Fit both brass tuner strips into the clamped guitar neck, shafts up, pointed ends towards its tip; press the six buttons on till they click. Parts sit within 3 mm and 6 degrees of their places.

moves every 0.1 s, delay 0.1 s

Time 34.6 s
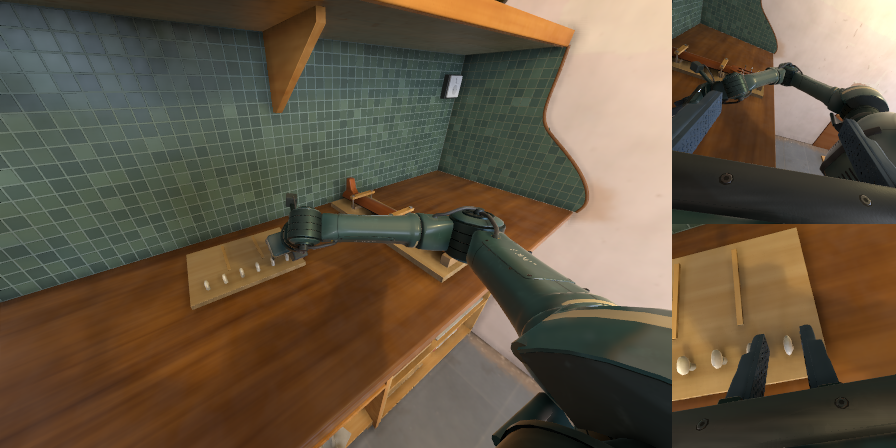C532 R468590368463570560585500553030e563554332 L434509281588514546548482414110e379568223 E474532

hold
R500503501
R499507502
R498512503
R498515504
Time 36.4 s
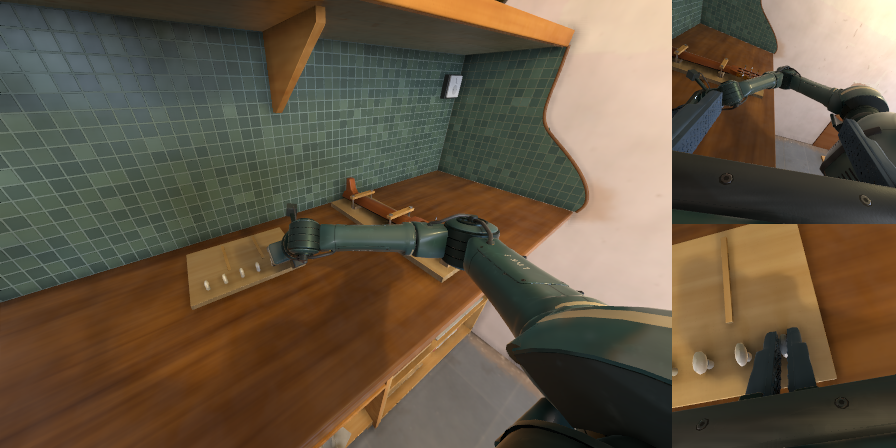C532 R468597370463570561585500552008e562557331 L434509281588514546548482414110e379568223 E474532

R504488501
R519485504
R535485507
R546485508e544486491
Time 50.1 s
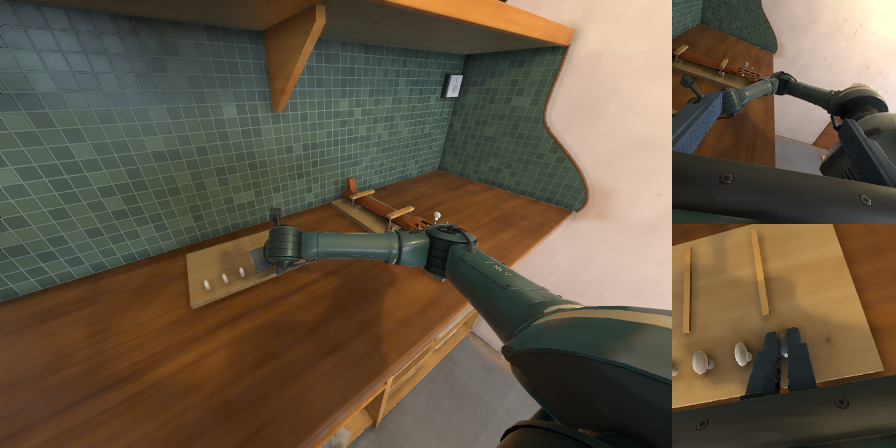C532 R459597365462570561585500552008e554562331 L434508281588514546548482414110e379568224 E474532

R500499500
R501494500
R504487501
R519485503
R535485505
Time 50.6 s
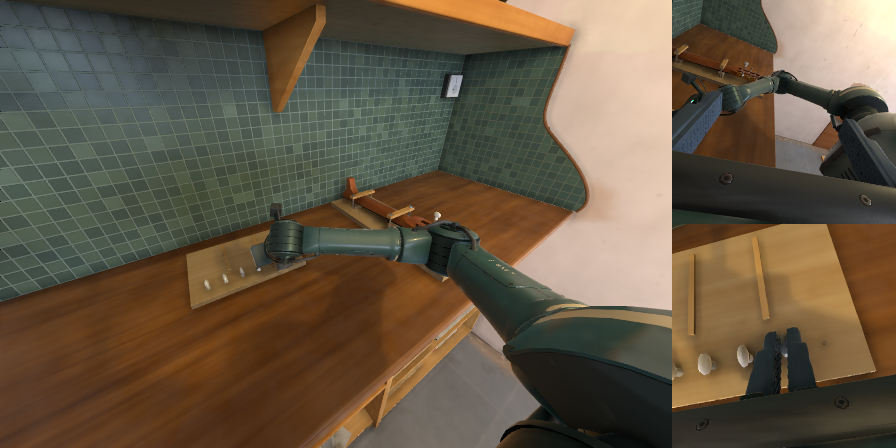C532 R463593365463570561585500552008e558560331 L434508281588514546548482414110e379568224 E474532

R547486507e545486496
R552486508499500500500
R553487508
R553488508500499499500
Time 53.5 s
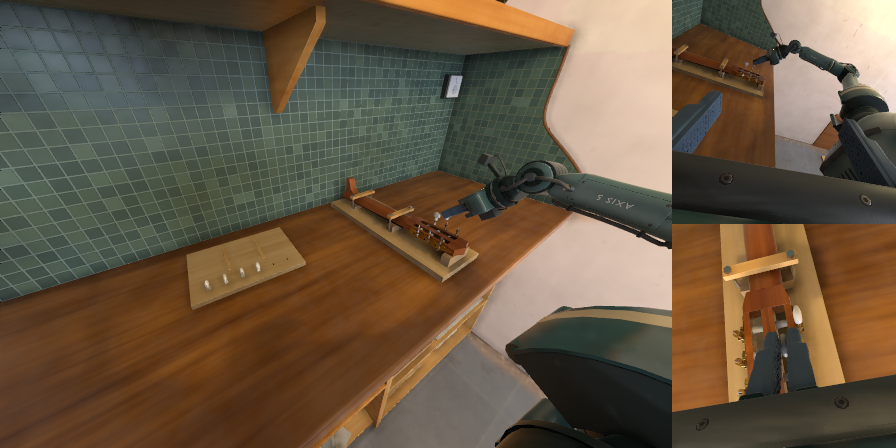C532 R579572385459569559582500557008e625535281 L434509281588514546548482414110e379568223 E474532

R507506506
R502507502
R499507500
R499508499
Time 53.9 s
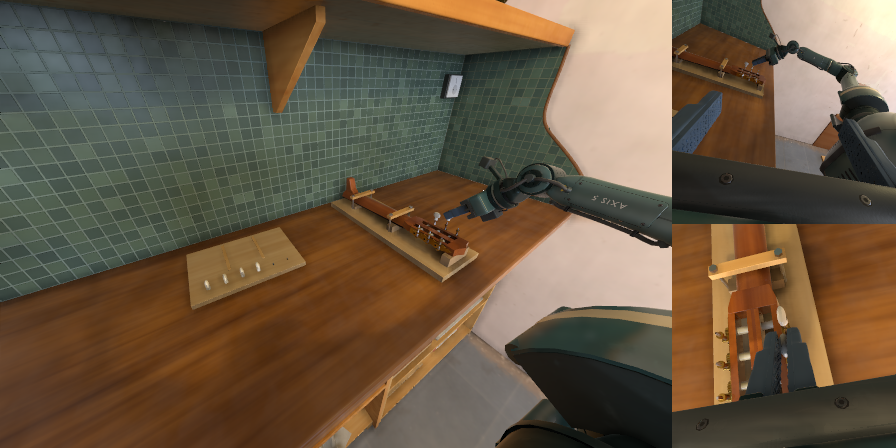C532 R581575386459569559582500557008e625535282 L434509281588514546548482414110e379568223 E474532

R500509500
R500509500
R500508500
R499508499499500499500
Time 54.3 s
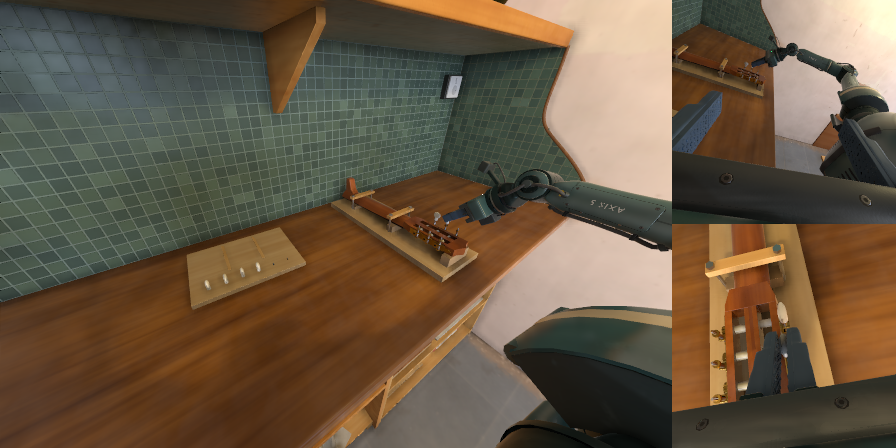C532 R581576387459568561582499557008e625535282 L434509281588514546548482414110e379568224 E474532

hold
hold
R499503499
R499498499
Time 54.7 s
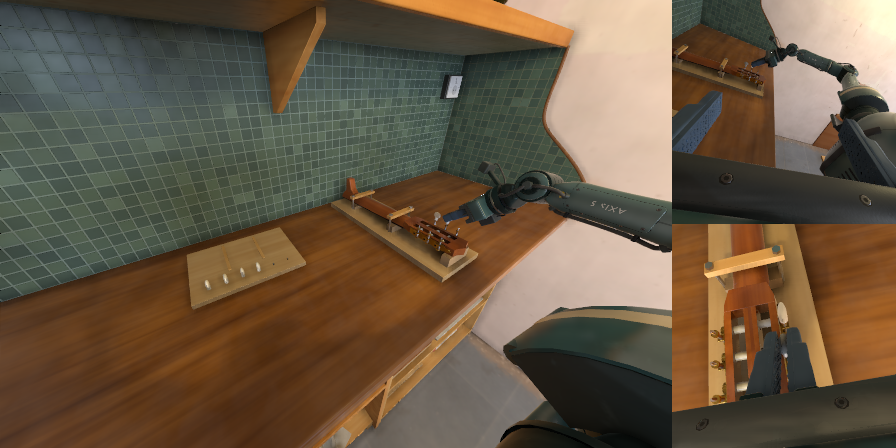C532 R581576386459568561582499557008e625535282 L434509281588514546548482414110e379568224 E474532

R500497499
hold
R500501499
R500503500
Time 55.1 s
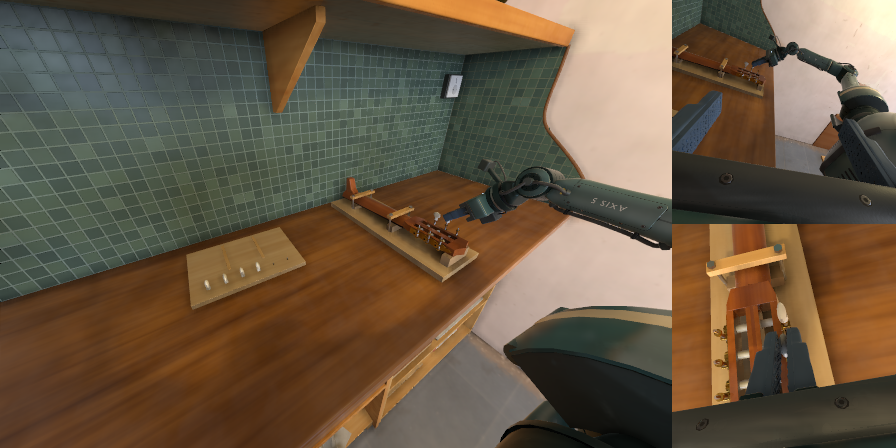C532 R581576386459569560582499557008e625535282 L434509281588514546548482414110e379568224 E474532

R500506500
R500508500
hold
hold
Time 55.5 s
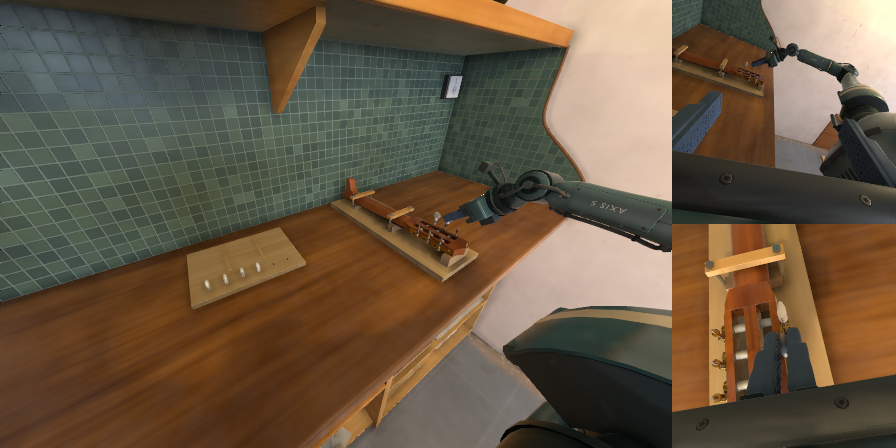C532 R581576386459568561582499557008e625535282 L434509281588514546548482414110e379568224 E474532

hold
R499503499
R499498499
R499497501
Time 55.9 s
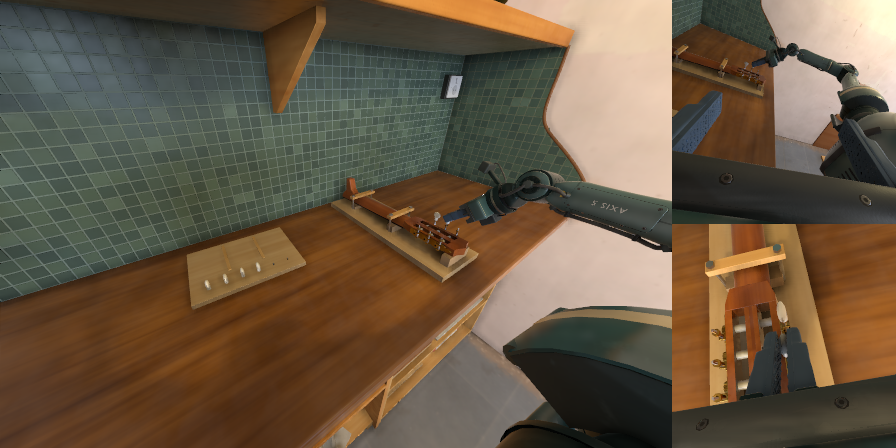C532 R581576386459569560582499557008e625535282 L434509281588514546548482414110e379568223 E474532

R499498502
R499501501
R499503501
R500506500
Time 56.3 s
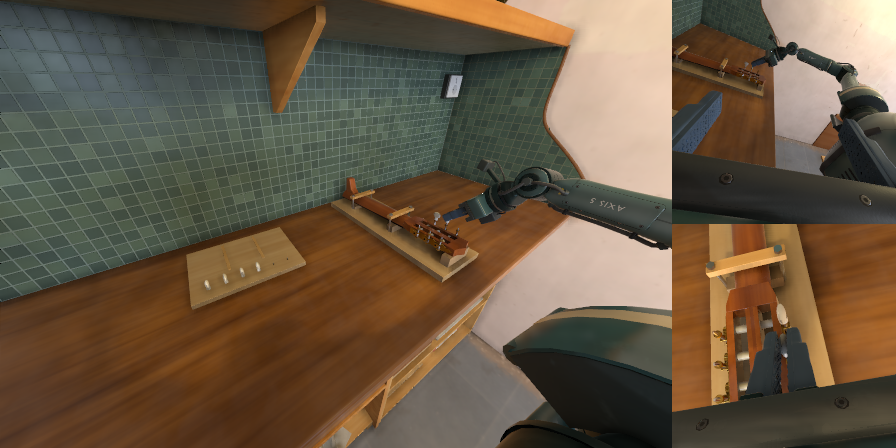C532 R580576386459569560582499557008e624535282 L434509281588514546548482414110e379568223 E474532

R500508500
hold
hold
hold
R499506500
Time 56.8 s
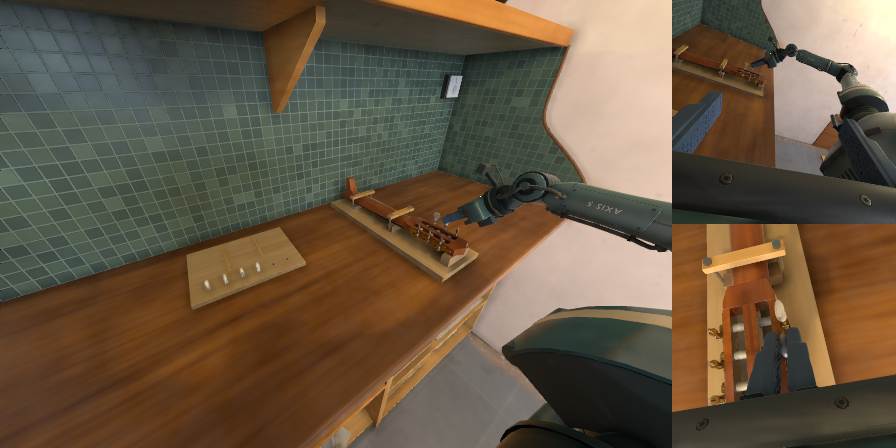C532 R580578386459569560582499557008e624535282 L434509281588514546548482414110e379568224 E474532

R498510501
R497514502
R496518502
R496518502
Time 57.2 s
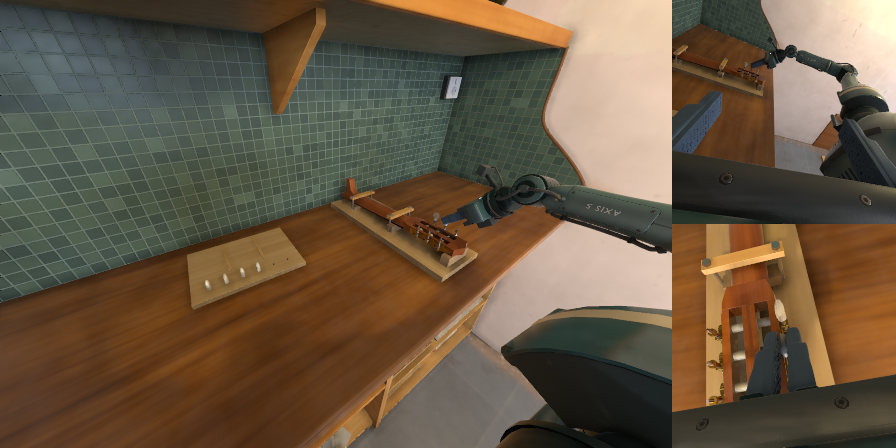C531 R581578387459568562583499556008e625535283 L434509281588514546548482414110e379568224 E474532

hold
R497512502
R498506500
R498501500
R498497499
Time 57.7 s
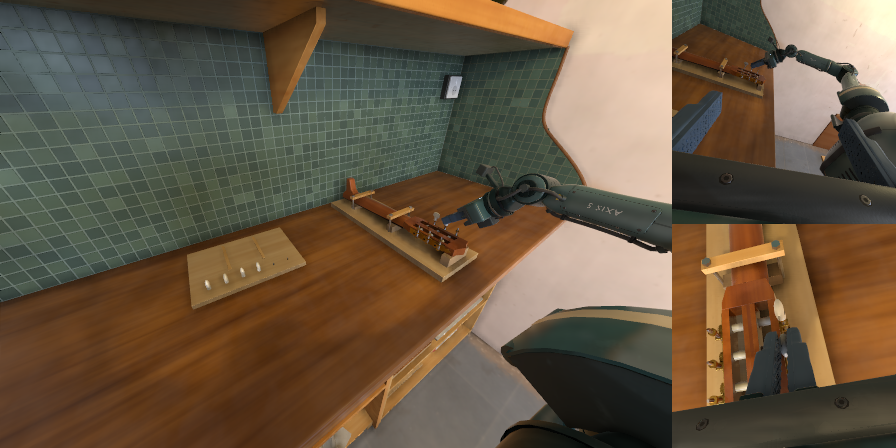C532 R581578386459569560583499556008e625535282 L434509281588514546548482414110e379568224 E474532

R498496499
hold
hold
hold
R498497499500499501510
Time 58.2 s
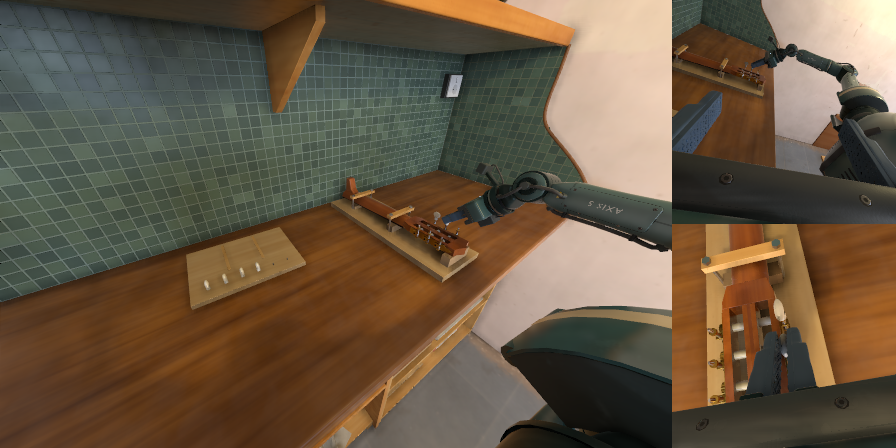C532 R580578386460569560582499557008e624535282 L434509281588514546548481414110e378568223 E474532

R499497499500499501509
hold
hold
R500500501499500500513
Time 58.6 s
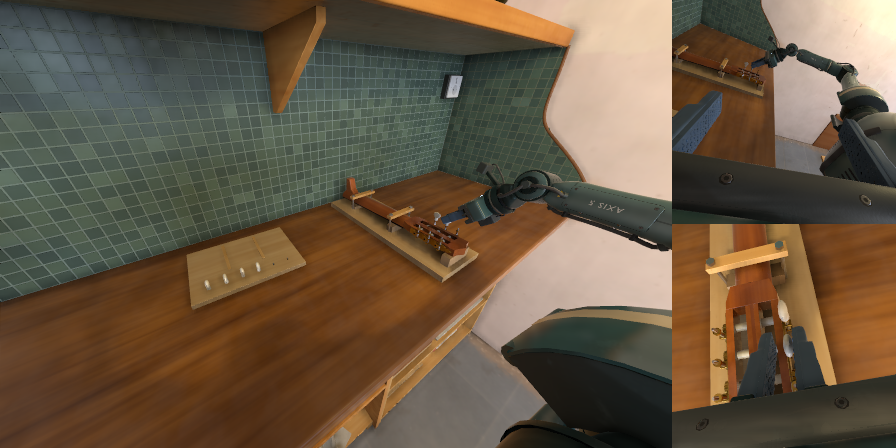C532 R580577386459569559582499557017e625535282 L434509281588514546548482414110e379568223 E474532

R500495501
R499488500
R492481498
R483477496e500503501
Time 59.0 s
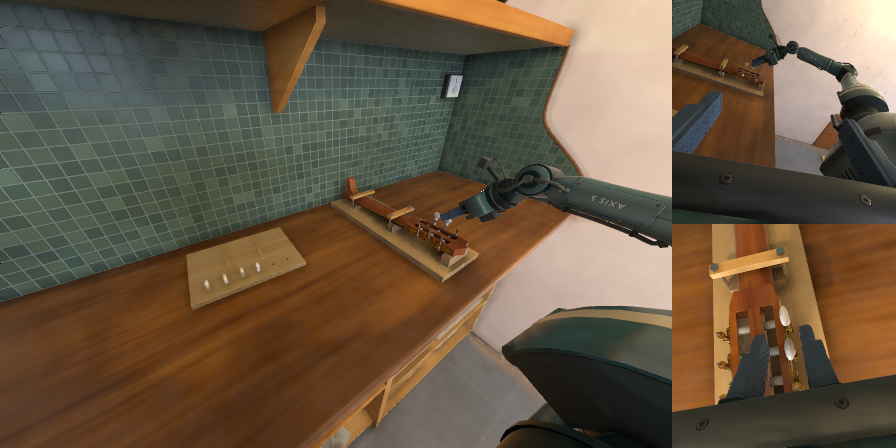C532 R579573386459570559582500557030e624535282 L434509281588514546548482414110e378568223 E474532

R468482493501501500500e499504504
R455492491
R449501489
R448506489
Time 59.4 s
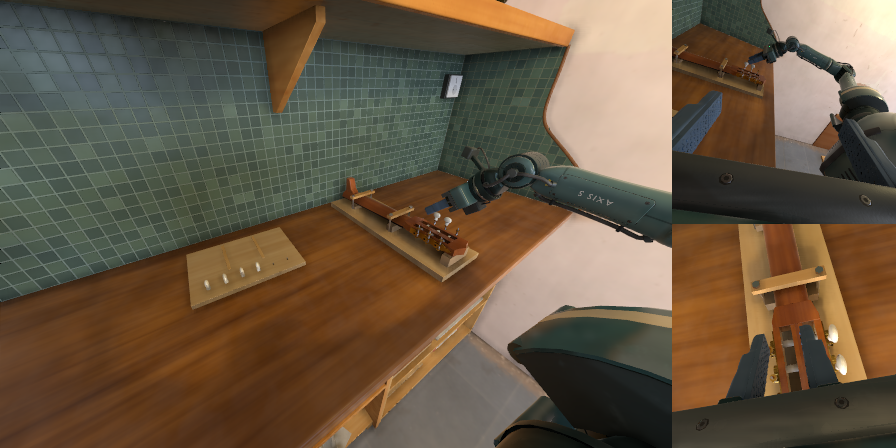C532 R562568382459569560582499557030e623536286 L434509281588514546548482414110e379568224 E474532

R448509489500501500500
R449509489
R449510489
R449511489
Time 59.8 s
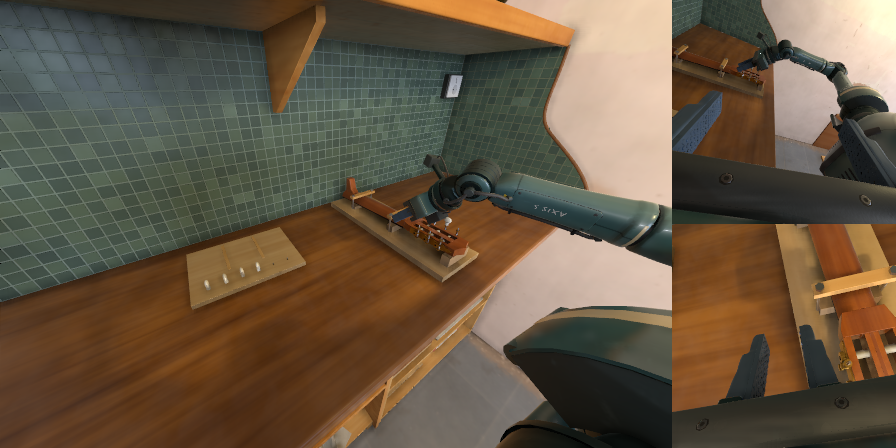C532 R539572377460569560583499556030e618540296 L434509281588514546548482414110e379568224 E474532

R449510489500501501500
R448510488
R448510488499501500500e471513533
R449511489e466511533
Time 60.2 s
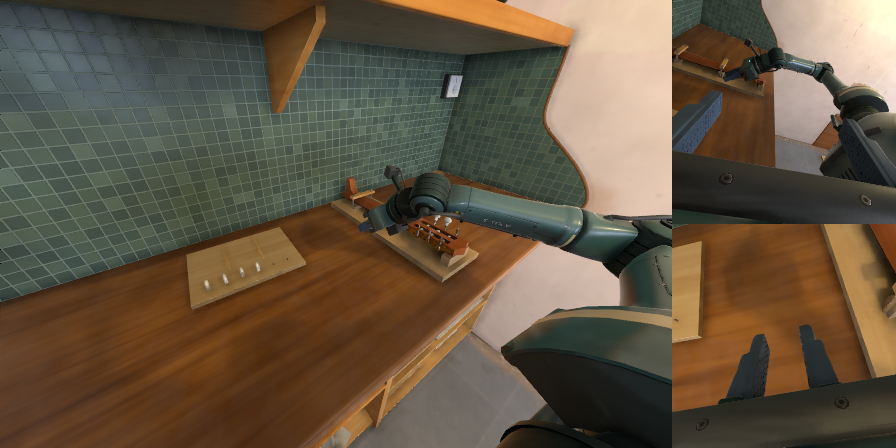C532 R517577372461570560583500555030e607546310 L434509281588514546548482414110e379568223 E474532

R449510489500501500500
R449511489
R449511488
R449511488
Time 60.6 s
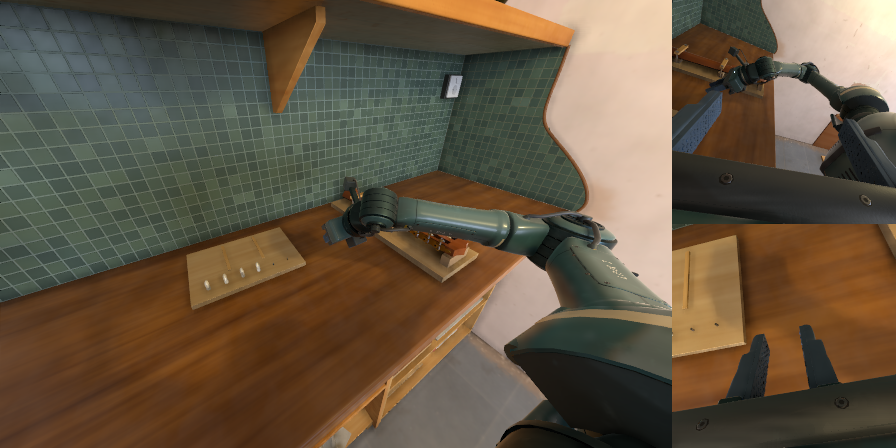C532 R494582367461570560584500554030e589552323 L434509281588514546548482414110e379568223 E474532

R449510488500501500500e452511520
R449510488e450508517
R448510488
R449510488
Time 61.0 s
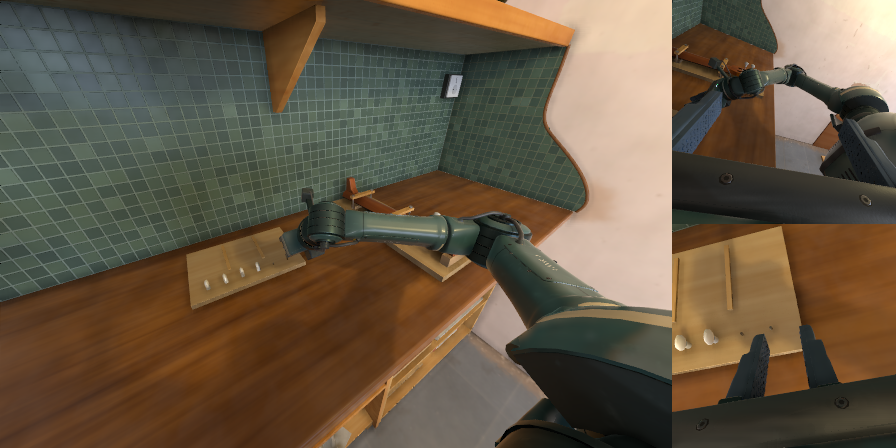C532 R472586362462570560585500553030e567556331 L434509281588514546548482414110e379568224 E474532

R453509489
R458508490
R469506493
R481504496
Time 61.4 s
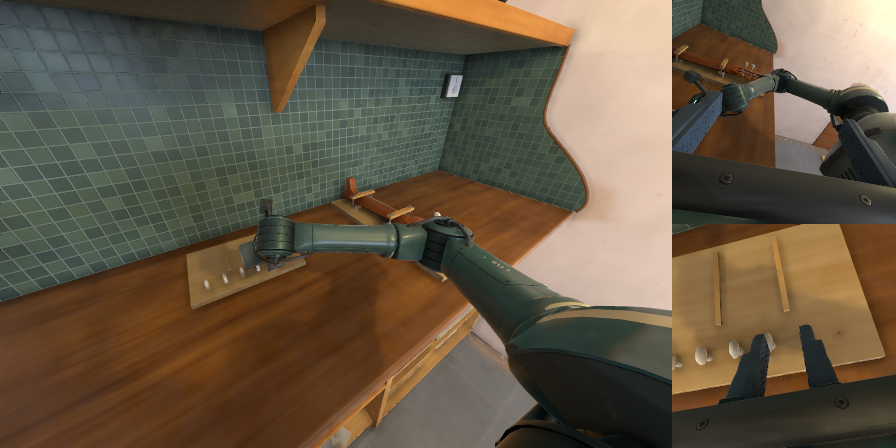C532 R454590358462570560585500553030e549559331 L434509281588514546548482414110e379568224 E474532

R491501498
hold
R500500500
hold
hold
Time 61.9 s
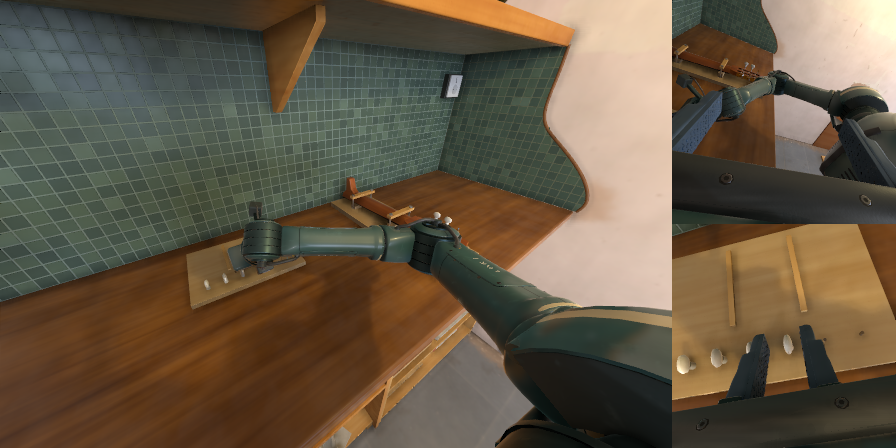C532 R452590358462570560584500554030e546560331 L434509281588514546548482414110e379568224 E474532

R500503501
R499506502500501500500
R499511503
R498516503
